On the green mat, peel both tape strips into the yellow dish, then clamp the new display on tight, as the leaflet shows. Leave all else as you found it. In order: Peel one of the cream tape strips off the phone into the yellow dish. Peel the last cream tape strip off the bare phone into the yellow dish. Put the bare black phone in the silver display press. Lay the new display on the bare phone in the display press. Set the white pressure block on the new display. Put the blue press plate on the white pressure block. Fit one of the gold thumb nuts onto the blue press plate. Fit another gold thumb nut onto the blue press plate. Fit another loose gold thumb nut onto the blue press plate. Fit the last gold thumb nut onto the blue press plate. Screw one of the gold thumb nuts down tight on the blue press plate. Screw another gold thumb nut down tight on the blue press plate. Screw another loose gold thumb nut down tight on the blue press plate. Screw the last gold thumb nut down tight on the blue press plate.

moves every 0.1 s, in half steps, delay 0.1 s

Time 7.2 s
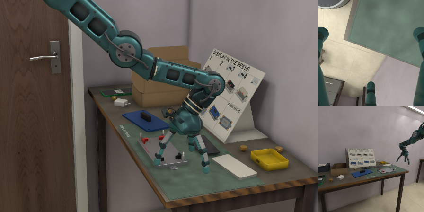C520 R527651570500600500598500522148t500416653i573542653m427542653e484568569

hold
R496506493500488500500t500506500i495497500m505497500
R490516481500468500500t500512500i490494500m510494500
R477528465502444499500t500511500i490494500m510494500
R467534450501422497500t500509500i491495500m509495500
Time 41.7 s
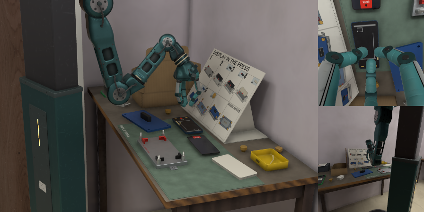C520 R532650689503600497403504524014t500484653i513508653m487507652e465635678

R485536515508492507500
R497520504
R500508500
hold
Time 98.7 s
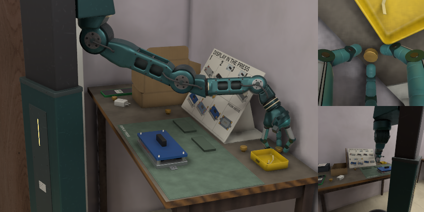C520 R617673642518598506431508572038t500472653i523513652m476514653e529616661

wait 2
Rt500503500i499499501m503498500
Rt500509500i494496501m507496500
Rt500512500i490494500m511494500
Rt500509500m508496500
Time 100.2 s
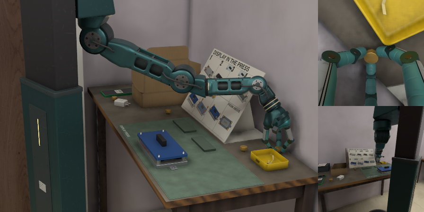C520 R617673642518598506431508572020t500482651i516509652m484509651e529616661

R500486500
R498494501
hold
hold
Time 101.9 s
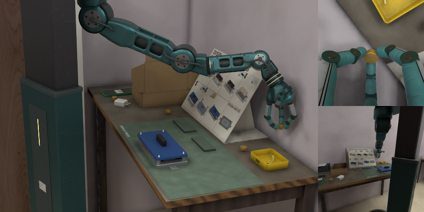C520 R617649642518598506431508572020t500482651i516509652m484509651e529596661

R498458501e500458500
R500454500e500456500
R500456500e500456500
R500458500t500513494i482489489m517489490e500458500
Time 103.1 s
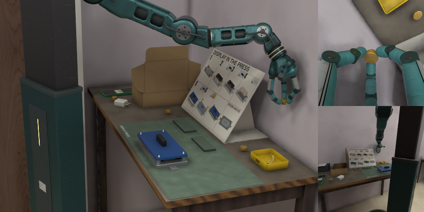C520 R617627642518598507431508572020t500482651i516509652m484509651e529572661

Ri482488488m517489490
Ri483488489m517489491
R494500497i483489489m517489490
R477504492t500510495i486491492m513491493
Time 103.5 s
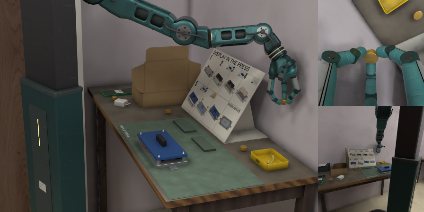C520 R617627642518598506431508572020t500482651i516509652m484509652e529573661

R454510486501502502500t500508496i489492493m511492494
R427514477501506502500t500509496i488491493m512491494
R405518471501506502500t500511495i485490491m514490492
R390522468499506503500t500513494i483489490m516489491
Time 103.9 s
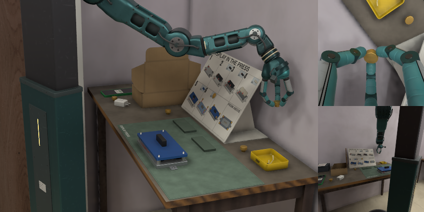C520 R608629639518598506432508573021t500482651i516509652m484509652e522585660

R384522464499508503500i483488489m517488490
R381524463500508504500i483488489m517488490
R381524463500506504500i483488489m517488490
R381524463500506504500i483488490m517488490
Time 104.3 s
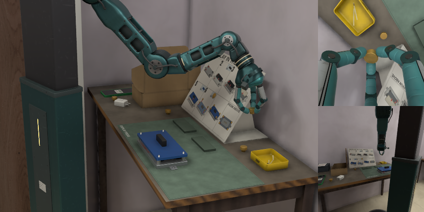C520 R581634631517598505436507577020t500482651i516509651m484509652e500607658

R380522461500508504500i483488490m517488490
R381522463500508504500i483488490m517488490
R381522463499508503500i483488490m517488490
R383520462499506503500i483488490m517488490
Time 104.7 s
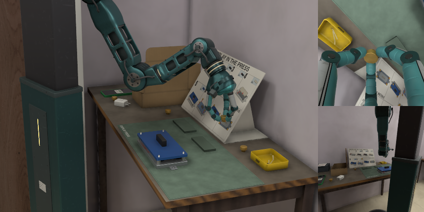C520 R557639623515599504440506580020t500482651i516509651m484509652e483617658

R384524464500506504500i483488489m517488489
R396538469500506504500i483488489m516488489
R414552475500506504500i483488490m516488490
R447552485499506503500i483488490m516488490
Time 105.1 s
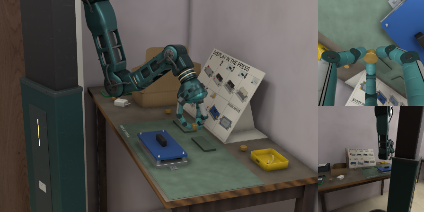C520 R533645616514599503444505583020t500482651i516509651m484509651e467622662

R478542493i483488489m516488490
R496524497i483488489m516488490
R502510499499500503500i483488489m516488490
R502500499i483488489m516488490
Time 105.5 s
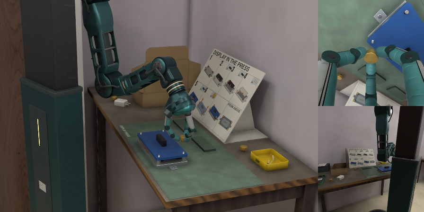C520 R529653615513599503445505584020t500482651i516509651m484509651e463623664

Ri483488490m516488490
Ri483488490m516488490
Ri483488490m516488490
R500512500499500498500i483488489m516488490
R500534500500500496500i483488489m516488490
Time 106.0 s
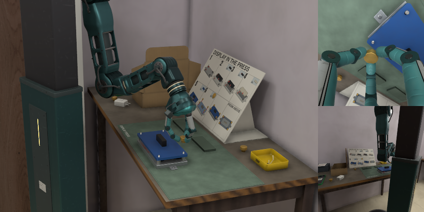C520 R529653615512599502445505584020t500482651i516509651m484509651e463623664

R501544502500500496500i484488489m516487490
R501536502i484488490m516487490
R500524500499500498500i484488490m516487490
R500518500i484488490m516487490
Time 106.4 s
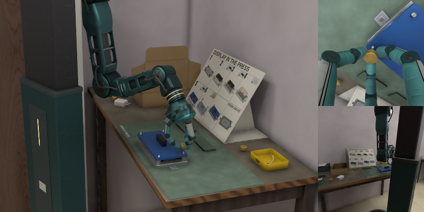C520 R529660615515599502445506584020t500482651i516509651m484509651e460624666

R500512500i484488490m516487490
Ri484487490m516487490
Ri484487490m516487490
Rt500511495i487489492m513489492
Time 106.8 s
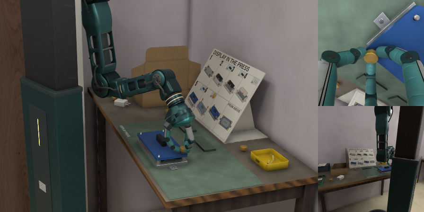C520 R529662615515599502446507584020t500482651i516509651m484509651e460624667

Rt500509496i490491494m510491494
R500502500500520500500i490491494m510490494
R499502503500558500500i490491494m510490494
R500502504500586500500i488490493m511490493
R502502504500596500500t500511495i487489492m513488492
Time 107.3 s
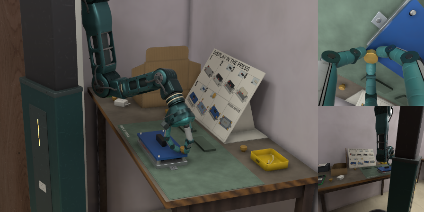C520 R529662615515599498469507595021t500482651i516510651m484509651e462623667

R502502504500598500500t500513494i485488491m515487491
R502502504501598502500t500514493i484487490m516487490
R504500503501596502500i484487490m515487490
R504500503501598502500i484487490m515487490
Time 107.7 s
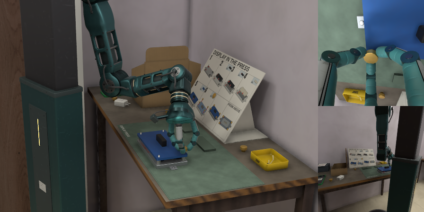C520 R529662615512599489529507595020t500482651i516509651m484509651e469622665

R503500501501576502500i484487490m515487490
R503500501501540502500i484487490m515487490
Ri484487490m515487490
Ri484487490m515487490
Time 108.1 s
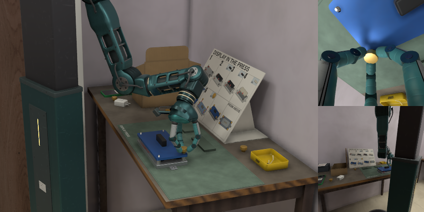C520 R529663615504599485573507568020t500482651i516509651m484509651e480618661

Ri484487490m515486490
Rt500507497i492493496m508493496
Rt500499500i499500500m501500500
R501488502498500492500i501500500m499500500
R498472501494498480500t500499500i501501500m499501500
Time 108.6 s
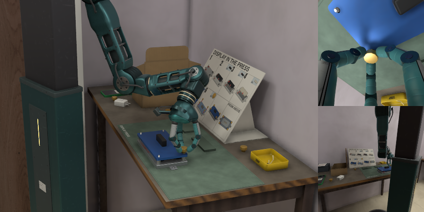C520 R529662615504599485573507568023t500480652i517510652m483510652e479619661

R504456503492488480500t500499499i501501499m498501499
R511448508494470492500t500498500i502501500m497502500
R537454519493446504500t500495500i504502500m495503500
R573472531490424512500t500495501i504503501m495503501
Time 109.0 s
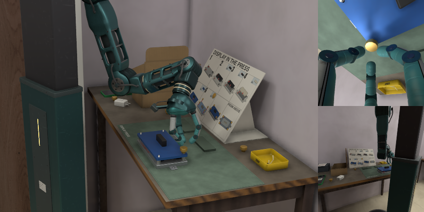C520 R531653616516597482563503578027t500478651i519511652m481511651e476620663

R599490543490414515500t500496501
R610500550492418515500
R613502556497428515500i501501500
R615498559502440517500t500499500
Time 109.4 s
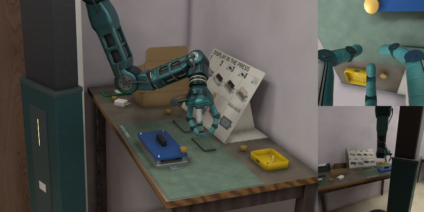C520 R552651625515598486508513599036t500474652i522513652m477513652e486617665

R615496559507450517500
R615494559508456516500
R606508555509458513500
R587532545508462511500
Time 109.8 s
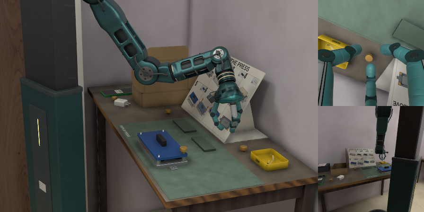C520 R572650636507600493475509596037t500473652i523513652m477513652e500608666

R557546531509470509500
R526542516507484505500
R507528505504494500500
R500514500502498499500
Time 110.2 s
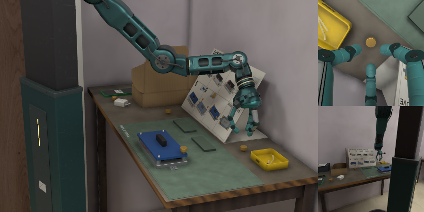C520 R585658643500600499454501589037t500473652i523513652m477513652e512599666

hold
hold
R499526498
R499550498
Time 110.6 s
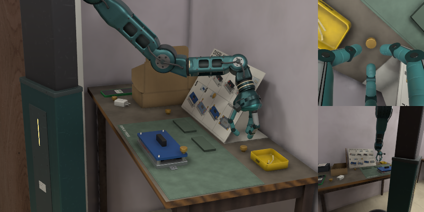C520 R586660643500600500453500589037t500473652i523513652m477513652e512599666

R498554501
R500544500
R500536500
R500528500
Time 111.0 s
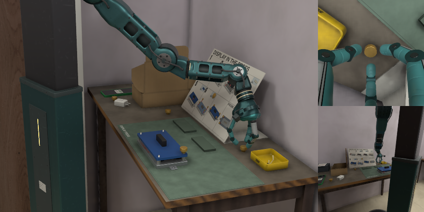C520 R585670643500600500454500589037t500473652i523513652m477513652e514597666

R500516500
R500506500
hold
hold
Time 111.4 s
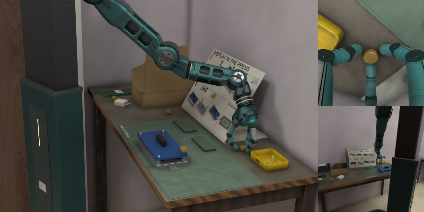C520 R585673643500600500454500589037t500473652i523513652m477513652e514596666

Rt500505500i496498500m504498500
Rt500511500i491495500m509495500
Rt500512500i490494500m510494500
Rt500502499i498499499m502499499
Rt500505497i493496496m507496496
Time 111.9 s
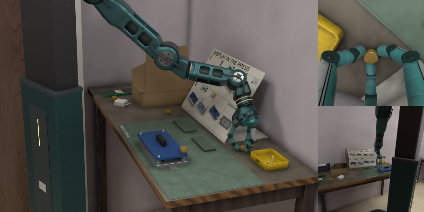C520 R585673643500600500454500589022t500481653i517510653m483510653e514596666

Rt500511493i486492491m515491491
Rt500513494i484491491m516491491
Rt500509496i488493494m512493494
hold
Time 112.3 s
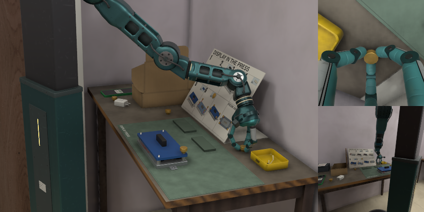C520 R585673643500600500454500589020t500482651i516509651m484509651e514596666

hold
R500476500500502500500
R496454497
R476438488500502500500
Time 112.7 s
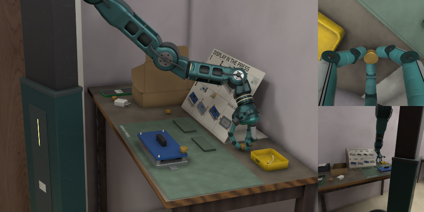C520 R585670643500600500454500589020t500482651i516509651m484509651e514597666

R452434478500502500500t500511495i487492493m514492492
R426440467500504500500t500512494i485491492m516490491
R405456457501504502500t500514493i483490490m518489489
R390470450501504502500
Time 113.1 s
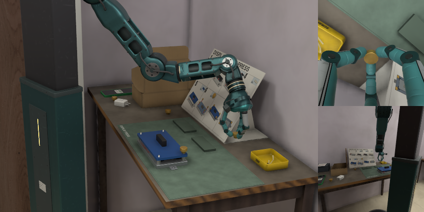C520 R571657636501600500456501590020t500482651i516509651m484509651e499609664

R386478447501504502500
R386480447501504502500m517489490
R386480447499504503500
R386480447499504503500
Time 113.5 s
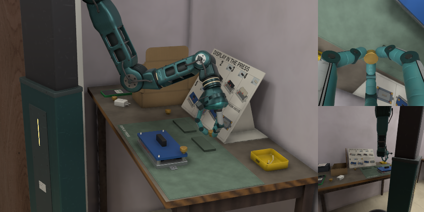C520 R548652626501600500459501591019t500482651i516509651m484509651e482618662

R383480446499504503500
R386478447500504500500
R386476447500504500500
R392490450499504503500
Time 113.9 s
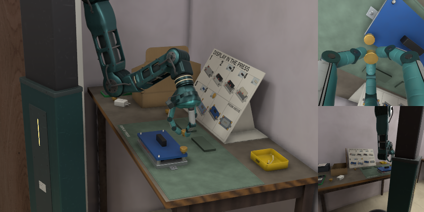C520 R527648616502600500461501592019t500482651i516509651m484509651e471621662

R400510456499504503500t500511495i486492493m514491492
R429526468t500513494i484490491m516490490
R462534484t500509497i489493495m512492494
R488528495t500509496i488493494m513492493
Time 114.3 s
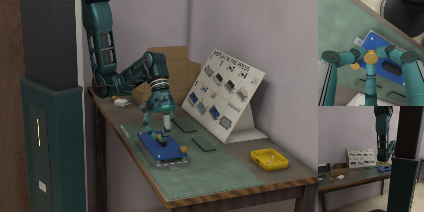C520 R509650608501600500463500593020t500482651i516509651m484509651e460623664

R497514499498502501500i489493494m511492494
Rm512492494
Rm512492494
hold
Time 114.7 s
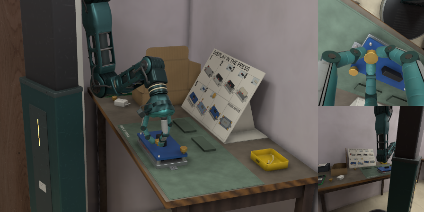C520 R508653607500600499464501593020t500482652i516509651m484509651e458624666

R502514499
R504536498502500499500
R503542501
R500534500
